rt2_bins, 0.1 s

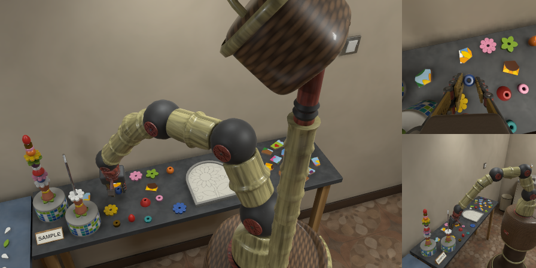R 662 -268 798, 15 -31 -94, -90 -43 0, 32. Base. Camera -21 705 2047, 24 -73 -64, -95 -30 -1

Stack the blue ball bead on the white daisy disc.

0 130 135 146 127 128 134 211 128 128 128
